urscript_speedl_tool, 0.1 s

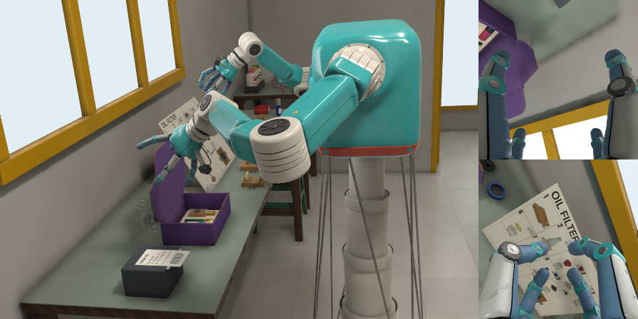R -138 337 1809, -75 66 0, -12 -14 98, 36, tips 0 -24 123, 25 0 123, 0 25 123, -25 0 123. L -214 400 1230, -68 65 34, -19 29 -94, 126, tips 0 73 123, 73 0 123, 0 -73 123, -73 0 123. Base. Camera 685, -3 31 95, 100 8 0

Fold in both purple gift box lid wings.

speedl(in_tool([0.000, 0.000, 0.000, 0.00, 0.00, 0.00]), a=5) # right
rq_move(182) # right
set_thumb([0.000, 0.000, 0.000]) # right
set_index([0.000, 0.000, 0.000]) # right
set_middle([0.000, 0.000, 0.000]) # right
set_ring([0.000, 0.000, 0.000]) # right
speedl(in_tool([0.000, 0.000, 0.000, 0.00, 0.00, 0.00]), a=5) # left
rq_move(0) # left
set_thumb([0.000, 0.000, 0.000]) # left
set_index([0.000, 0.000, 0.000]) # left
set_middle([0.000, 0.000, 0.000]) # left
set_ring([0.000, 0.000, 0.000]) # left
set_base([0.170, -0.002, 0.04])
